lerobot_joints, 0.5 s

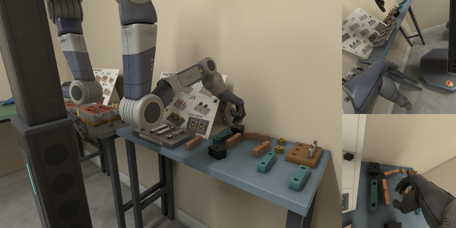R joints 26 1 -27 100 -24 -74 41, 451 -269 927, -2 -1 -100, 77 -63 -1, 22, tips 15 29 124, 24 66 125, 6 65 125, -10 40 66, -22 39 60. L joints 78 -13 30 93 24 -115 -151, 52 321 837, 0 0 -100, -70 71 0, 96, tips 15 12 123, 21 -106 124, 4 -106 125, -13 -107 122, -28 -104 102. Torso joints 735. Base. Camera -251 -640 1203, 68 67 -30, 69 -72 -4
{"right_j1.pos": 25.9, "right_j2.pos": 1.5, "right_j3.pos": -27.0, "right_j4.pos": 100.4, "right_j5.pos": -23.5, "right_j6.pos": -74.4, "right_j7.pos": 41.1, "right_grip.pos": 23, "right_thumb_x.pos": 14.9, "right_thumb_y.pos": 28.7, "right_thumb_z.pos": 123.9, "right_index_x.pos": 23.8, "right_index_y.pos": 65.5, "right_index_z.pos": 125.1, "right_middle_x.pos": 6.3, "right_middle_y.pos": 65.4, "right_middle_z.pos": 124.8, "right_ring_x.pos": -9.8, "right_ring_y.pos": 40.4, "right_ring_z.pos": 65.8, "right_little_x.pos": -21.7, "right_little_y.pos": 39.0, "right_little_z.pos": 59.9, "left_j1.pos": 77.9, "left_j2.pos": -12.7, "left_j3.pos": 29.7, "left_j4.pos": 93.0, "left_j5.pos": 23.8, "left_j6.pos": -114.9, "left_j7.pos": -150.8, "left_grip.pos": 100, "left_thumb_x.pos": 15.1, "left_thumb_y.pos": 12.0, "left_thumb_z.pos": 123.1, "left_index_x.pos": 21.1, "left_index_y.pos": -105.7, "left_index_z.pos": 124.2, "left_middle_x.pos": 4.0, "left_middle_y.pos": -106.2, "left_middle_z.pos": 125.3, "left_ring_x.pos": -12.5, "left_ring_y.pos": -106.9, "left_ring_z.pos": 121.5, "left_little_x.pos": -28.1, "left_little_y.pos": -104.4, "left_little_z.pos": 102.2, "t1.pos": 735.1, "forward.pos": 0.0, "left.pos": 0.0, "turn_left.pos": 0.0}

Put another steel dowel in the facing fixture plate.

{"right_j1.pos": 33.8, "right_j2.pos": 11.1, "right_j3.pos": -20.6, "right_j4.pos": 90.7, "right_j5.pos": -20.9, "right_j6.pos": -73.6, "right_j7.pos": 43.0, "right_grip.pos": 22, "right_thumb_x.pos": 14.9, "right_thumb_y.pos": 28.5, "right_thumb_z.pos": 123.9, "right_index_x.pos": 23.8, "right_index_y.pos": 65.4, "right_index_z.pos": 125.1, "right_middle_x.pos": 6.3, "right_middle_y.pos": 65.5, "right_middle_z.pos": 124.8, "right_ring_x.pos": -9.8, "right_ring_y.pos": 40.5, "right_ring_z.pos": 65.6, "right_little_x.pos": -21.5, "right_little_y.pos": 39.0, "right_little_z.pos": 59.9, "left_j1.pos": 77.9, "left_j2.pos": -12.8, "left_j3.pos": 29.7, "left_j4.pos": 93.0, "left_j5.pos": 23.8, "left_j6.pos": -114.9, "left_j7.pos": -150.8, "left_grip.pos": 100, "left_thumb_x.pos": 15.1, "left_thumb_y.pos": 12.0, "left_thumb_z.pos": 123.1, "left_index_x.pos": 21.1, "left_index_y.pos": -105.7, "left_index_z.pos": 124.2, "left_middle_x.pos": 4.0, "left_middle_y.pos": -106.2, "left_middle_z.pos": 125.3, "left_ring_x.pos": -12.5, "left_ring_y.pos": -106.9, "left_ring_z.pos": 121.5, "left_little_x.pos": -28.1, "left_little_y.pos": -104.4, "left_little_z.pos": 102.2, "t1.pos": 735.1, "forward.pos": 0.0, "left.pos": 0.0, "turn_left.pos": 0.0}
